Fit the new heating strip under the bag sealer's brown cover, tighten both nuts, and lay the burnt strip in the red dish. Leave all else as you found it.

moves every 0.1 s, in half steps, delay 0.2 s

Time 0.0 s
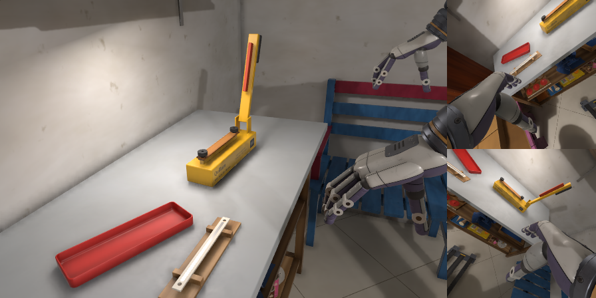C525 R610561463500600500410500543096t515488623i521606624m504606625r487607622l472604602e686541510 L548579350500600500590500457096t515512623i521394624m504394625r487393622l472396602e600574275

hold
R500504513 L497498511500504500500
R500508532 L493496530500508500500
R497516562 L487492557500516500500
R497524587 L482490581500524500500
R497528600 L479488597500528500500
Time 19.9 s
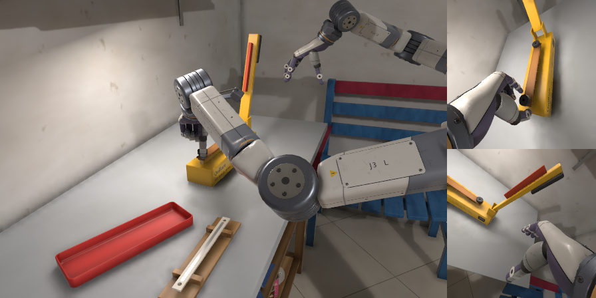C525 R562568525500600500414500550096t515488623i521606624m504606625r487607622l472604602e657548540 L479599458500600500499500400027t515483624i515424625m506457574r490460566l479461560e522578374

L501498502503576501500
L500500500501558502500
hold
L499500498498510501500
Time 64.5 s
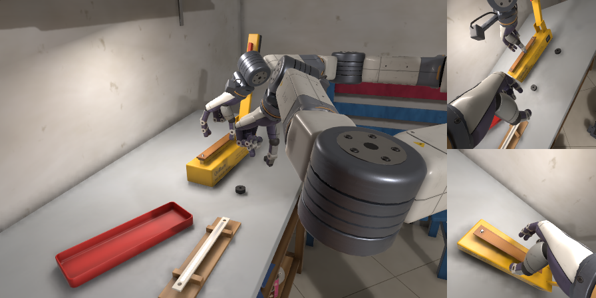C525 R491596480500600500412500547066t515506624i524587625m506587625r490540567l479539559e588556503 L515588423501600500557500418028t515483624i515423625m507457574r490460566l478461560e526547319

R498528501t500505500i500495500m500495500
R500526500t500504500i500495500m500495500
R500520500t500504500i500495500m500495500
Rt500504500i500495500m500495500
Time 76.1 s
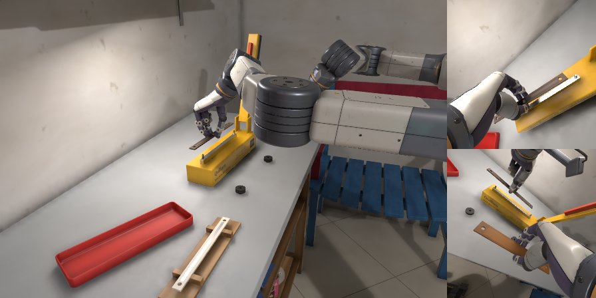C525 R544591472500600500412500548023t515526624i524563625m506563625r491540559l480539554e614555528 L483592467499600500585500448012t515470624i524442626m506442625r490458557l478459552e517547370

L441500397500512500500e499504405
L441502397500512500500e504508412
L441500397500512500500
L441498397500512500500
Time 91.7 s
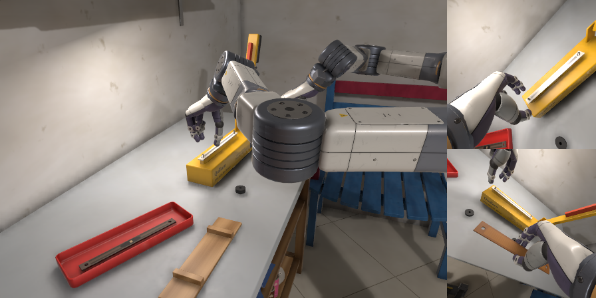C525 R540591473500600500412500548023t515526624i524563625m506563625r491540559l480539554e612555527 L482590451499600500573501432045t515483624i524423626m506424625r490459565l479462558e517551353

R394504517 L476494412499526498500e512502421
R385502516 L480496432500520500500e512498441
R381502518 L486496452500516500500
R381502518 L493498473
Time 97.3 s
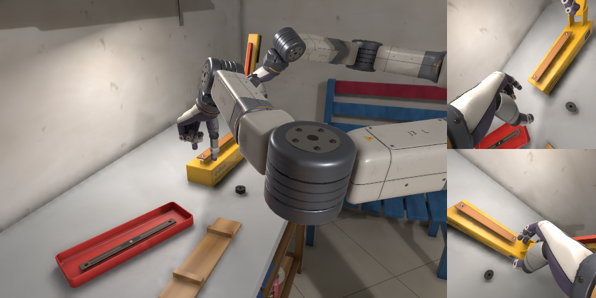C525 R520582497499600500412499548044t515517625i524576625m506576625r490540565l478539560e613550527 L485589440500600500564500423044t515494625i515413626m506456574r490460566l479461560e518551341

R576468572 L580510588500478500500e492496588
R571466576 L580508588500478500500e497486595
R567468582 L583510589500478500500
R564470584 L583512589500478500500
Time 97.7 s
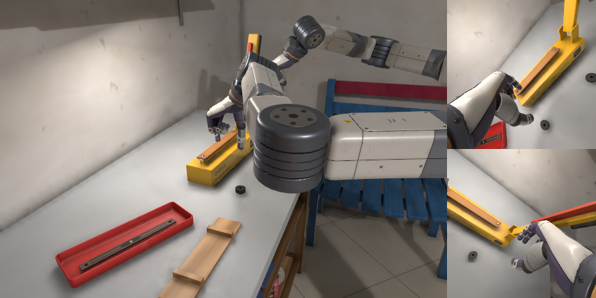C525 R535576511500600500412500548044t515517625i524576625m506576625r490540566l478539560e630549535 L501591458500600500574500433044t515494625i515413626m506456574r490460566l479461560e516550358

R555470579 L579508588500478500500
R547474569 L580514586500480500500
R536478554 L576528581500480500500e530504607
R525484539 L568546573500482500500e534516601
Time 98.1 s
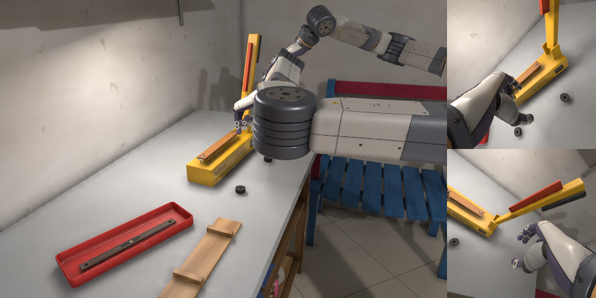C525 R547570527500600500412500548044t515517625i524576625m506576625r490540566l478539560e644549539 L517593475500600500583500445044t515494625i515413626m506456574r490460566l479461560e519550380

R513492521 L545570550500488500500e527532569
L524584525e514542529
R499500498e497504499 L504578505e505540507
L500556500e503528501
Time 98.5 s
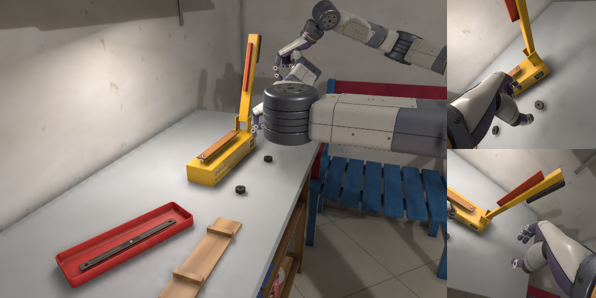C525 R550568533500600500412500548044t515517625i524576625m506576625r490540566l478539560e648548539 L527606486500600499588500452044t515494625i515413626m506456574r490460566l479461560e524556394

L499532498e501516502
hold
hold
hold
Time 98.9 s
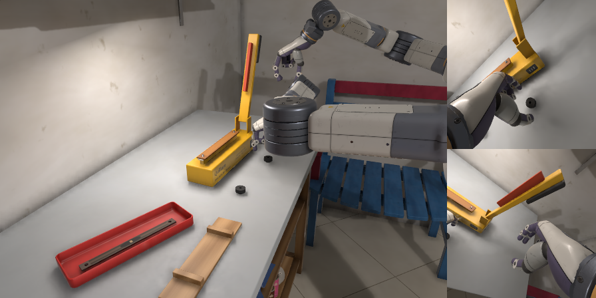C525 R550568532500600500412500548044t515517625i524576625m506576625r490540566l478539560e648549539 L527613486500600499588500452044t515494625i515413626m506456574r490460566l479461560e525559394

hold
hold
hold
L503504501t500496500i500503500
L503510501
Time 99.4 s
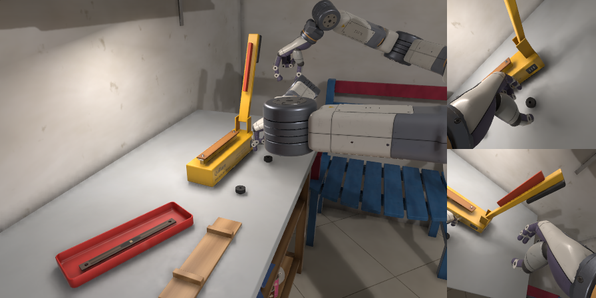C525 R550568532500600500412500548044t515517625i524576625m506576625r490540566l478539560e648548539 L527613486500600499588500452044t515494625i515413626m506456574r490460566l479461560e525559394

L503518503502498499500t500496500
L503522503t500497500i500503500
L503524501t500497500i500504500
L502522499t500497500
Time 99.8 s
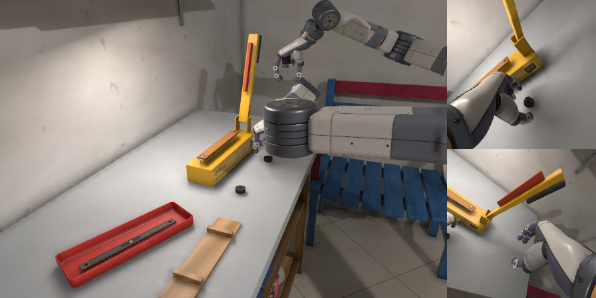C525 R550568532500600500412500548044t515517625i524576625m506576625r490540566l478539560e648548539 L528616486500600500588500453038t515490625i515416626m506456574r490460566l479461560e525561394

L500518500t500497500i500504500
L500512500t500497500i500505500
L500508500t500497500
Lt500496500i500506500
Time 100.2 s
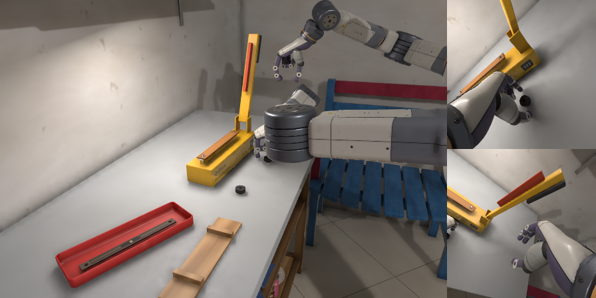C525 R550568532500600500412500548044t515517625i524576625m506576625r490540566l478539560e648548539 L528620486500600500588500453032t515486625i515421626m506456574r490460566l479461560e525563394

Lt500496500i500506500
Lt500496500i500506500
Lt500496500i500507500
Lt500495500i500507500
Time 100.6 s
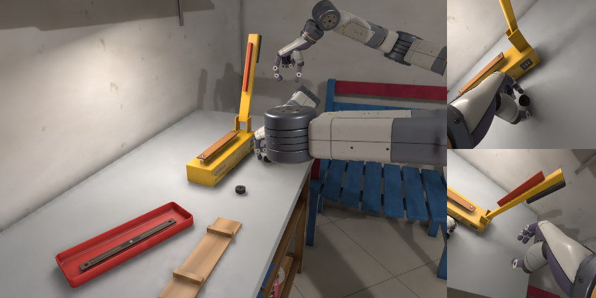C525 R550568532500600500412500548044t515517625i524576625m506576625r490540566l478539560e648548539 L528620486500600500588500453025t515482625i515428626m506456574r490460566l479461560e525563394

Lt500495500i500507500
Lt500495500i500507500
Lt500495500i500507500
Lt500494500i501507500
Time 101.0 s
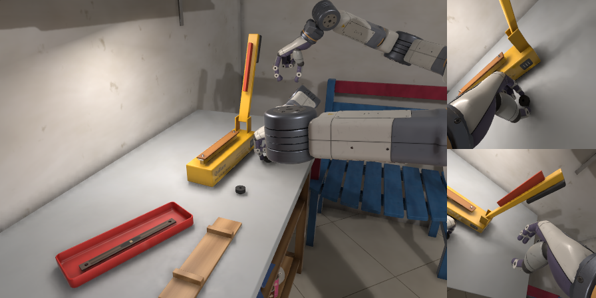C525 R550568532500600500412500548044t515517625i524576625m506576625r490540566l478539560e648548539 L528620486500600500588500453015t515477625i515436626m506456574r490460566l479461560e525563394

Lt500496499i500505498
Lt500491497i501510496m500500498r500500498l500500498
Lt501485496i502515494m500500497r500500497l501500497
L500500500t501484496
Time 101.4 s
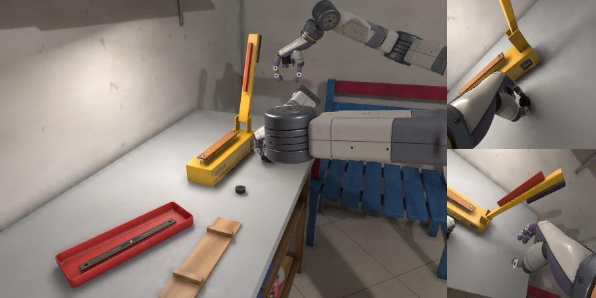C525 R550568532500600500412500548044t515517625i524576625m506576625r490540566l478539560e648548539 L528620486500600500588500453013t515476625i515439626m506456574r490460566l479461559e525563394

Lt501484496m500500497r500500497l501499497
Lm500500497r500500497
Lm500500497l500500498
L500488500m500500497r500500497l500500498
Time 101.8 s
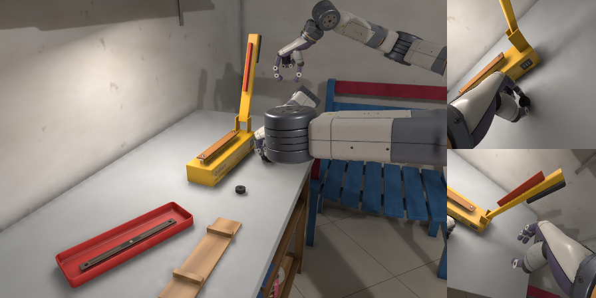C525 R550568532500600500412500548044t515517625i524576625m506576625r490540566l478539560e648548539 L528620486500600500588500453012t515475624i515439625m506456570r490460562l479460556e525563394

L500468500
L500438500m500500497r500499497l500499498
L498410501e496448502
L486396508m500500497r500499498l500499498
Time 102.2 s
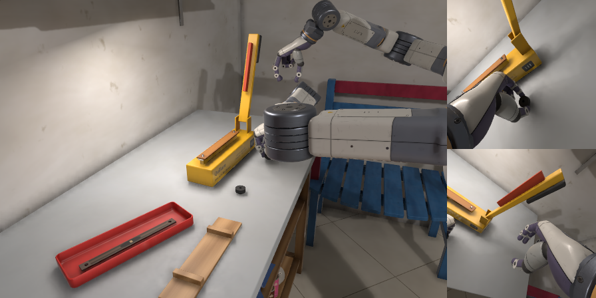C525 R550568532500600500412500548044t515517625i524576625m506576625r490540566l478539560e648548539 L528614486500600500588500453012t515475624i515439625m506456567r490460559l479460553e525561394

L467396518
L443422535500498500500m500500497r500499498
L419454550500494500500
L410484555500494500500e525486544
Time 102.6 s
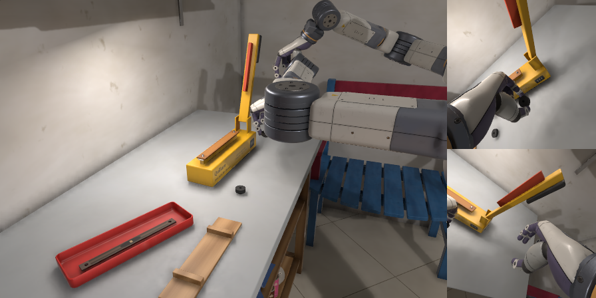C525 R550568532500600500412500548044t515517625i524576625m506576625r490540566l478539560e648549539 L522595490500600501588500453012t515475624i515439625m506456564r490459557l478459552e525551396

L410498553500494500500m500499499r499498499l500499499
L427508544501494502500
L453520528
L476522515
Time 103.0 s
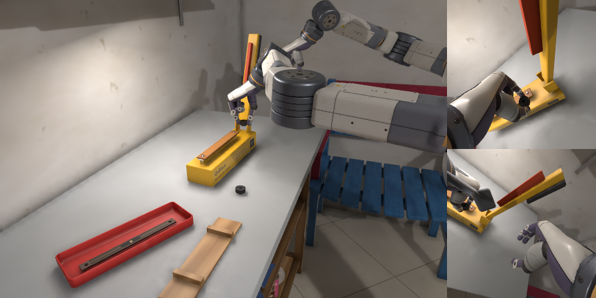C525 R550568532500600500412500548044t515517625i524576625m506576625r490540566l478539560e647549539 L505593500501600500590499457012t515475624i515439625m506455562r490457556l478458551e531549405

R500500500 L491516504
hold
hold
hold
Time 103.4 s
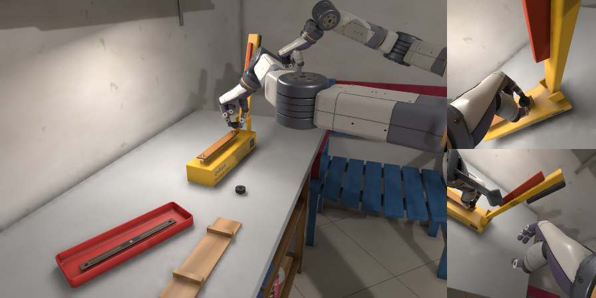C525 R550568532500600500412500548044t515517625i524576625m506576625r490540566l478539560e647549539 L502596501500600500591500458013t515475624i515439625m506455562r490457556l478458551e532551407

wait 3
L499504503
L497506503
L495510504
L494510502
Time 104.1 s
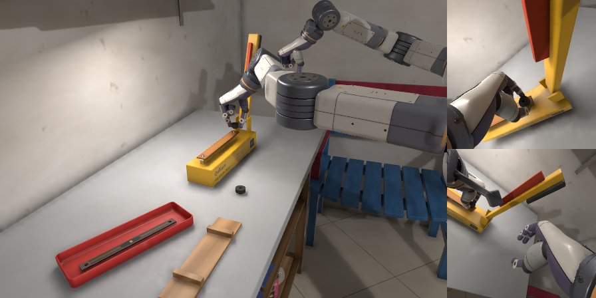C525 R550568532500600500412500548044t515517625i524576625m506576625r490540566l478539560e647549539 L502597502500600500591500458013t515475624i515439625m506455562r490457556l478458551e532552407

L496510502
L498510501500506500500
L500508500500530500500
L500504500500556500500
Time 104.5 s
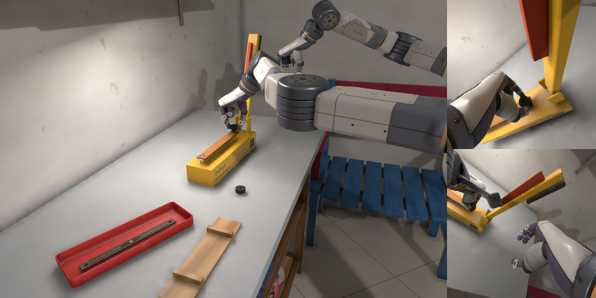C525 R550568532500600500412500548044t515517625i524576625m506576625r490540566l478539560e647549539 L501599502500600500590500456013t515475624i515439625m506455562r490457556l478458551e533553408

L501500502500572500500
L501500502500576500500e480512467
L501500502500576500500
L501500502500572500500
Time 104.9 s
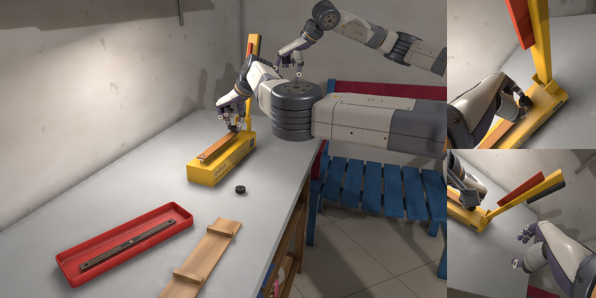C525 R550568532500600500412500548044t515517625i524576625m506576625r490540566l478539560e648549539 L502599502500600500564500423012t515475624i515439625m506455562r490457556l478458551e528556401

L501496502500548500500
L500494500500522500500
L500492500
hold
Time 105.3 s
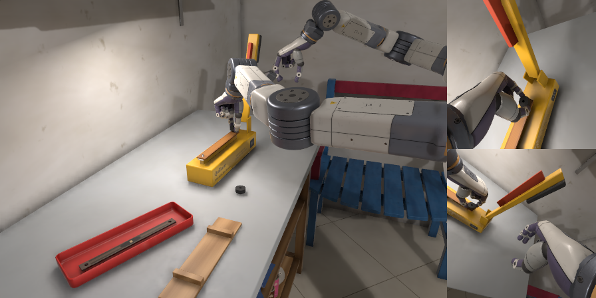C525 R550568532500600500412500548044t515517625i524576625m506576625r490540566l478539560e648548539 L502599502500600500534500406013t516475624i515439625m506455562r490457556l478458551e528558400

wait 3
Lt500492498i501507498
L500492500t500499500i500499500
Lt500502500i500498500
L502492499t500504500i500496500
L502498499t500509500i500486500m500500502r500501502l500501501
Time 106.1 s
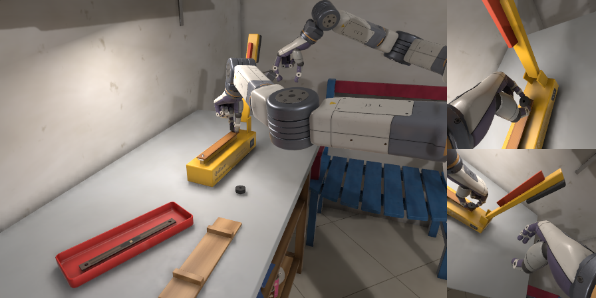C525 R550568532500600500412500548044t515517625i524576625m506576625r490540566l478539560e648548539 L502598502500600500534500406015t516476625i515438626m506455562r490457556l478458551e527557399

L498500496t500509500i500486500m500503504r501504503l501503503
L485504476t499504500i499490500m500501506r500501505l500501504
L478508459t499500500m500500506r500501504l501501503
L496508465t499498500m500500506r500498505l501501506
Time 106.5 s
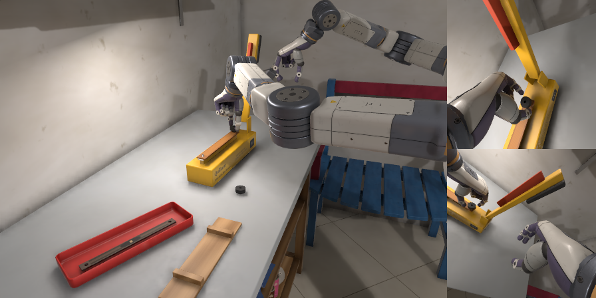C525 R550568532500600500412500548044t515517625i524576625m506576625r490540566l478539560e648548539 L502597502500600500533500406028t516484625i515425626m506456565r490459558l478460552e527557398

L525504487m500500506r500501505l501501505e490496481
L543500504r500501505
L543500504i501501500
L543502493i503506500m500500501
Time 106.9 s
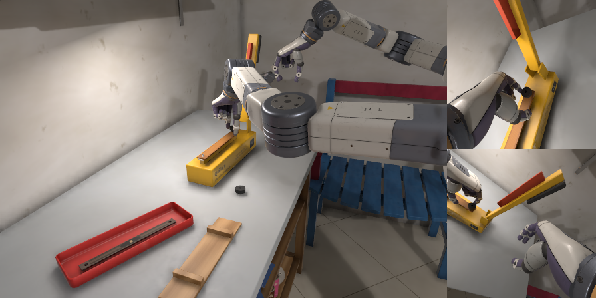C525 R550568532500600500412500548044t515517625i524576625m506576625r490540566l478539560e648549539 L502599497499600500534500406029t515483625i513421626m506457573r490459564l479461558e524557393

L533502475i503510500
L512502462i502512499
L489502459i501512499
L462502457i500508499
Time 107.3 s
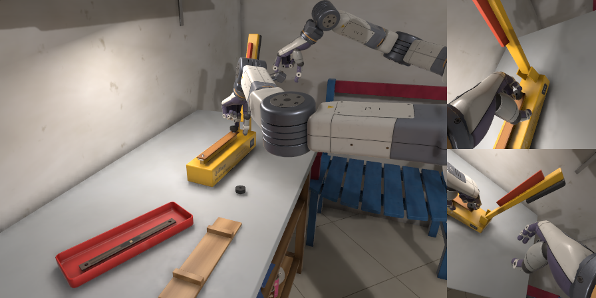C525 R550568532500600500412500548044t515517625i524576625m506576625r490540566l478539560e648549539 L509598495500600500533500406030t515483625i516419626m506456574r490460566l479461559e522558389

L446502464
L455500511i499497500
L473500555i499495501
L505500563500502500500
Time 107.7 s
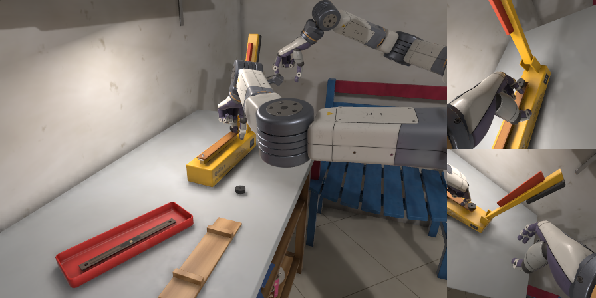C525 R550568532500600500412500548044t515517625i524576625m506576625r490540566l478539560e648549539 L502599488500600500534500406025t515483625i516429625m506456574r490460566l479461559e521559385

L524500537i499498500
L537498515i500499500
L543498504e498494496
L542498491i502505500e492494482
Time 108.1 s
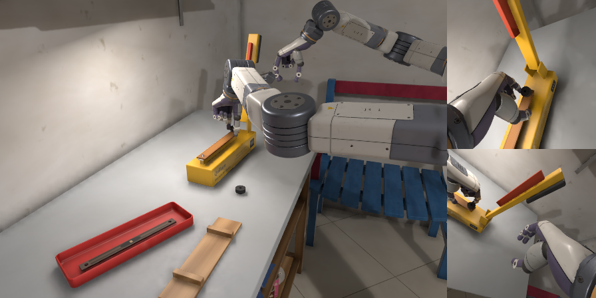C525 R550568532500600500412500548044t515517625i524576625m506576625r490540566l478539560e648549539 L502599497500600500533500406029t515483625i514421626m506456574r490460566l479461559e524558393

L534500477i502510500
L513502464i502512499
L490502456i501512499
L463502453i500510499
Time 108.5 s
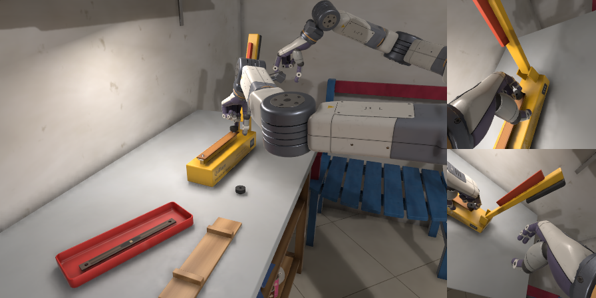C525 R550568533500600500412500548044t515517625i524576625m506576625r490540566l478539560e648549539 L509599495500600500533500406030t515483625i515418626m506456574r490460566l479461559e522558389

L445502462i499505499
L455502511i499498500
L476500556i499495501
L506500560
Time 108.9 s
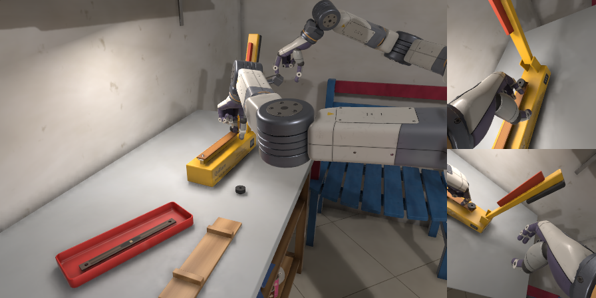C525 R550568532500600500412500548044t515517625i524576625m506576625r490540566l478539560e648549539 L502599488500600500533500406025t515483625i516430625m506456574r490460566l479461559e521559385

L524500536
L537500515i500497500
L543500504i501500500e498492494
L544500490
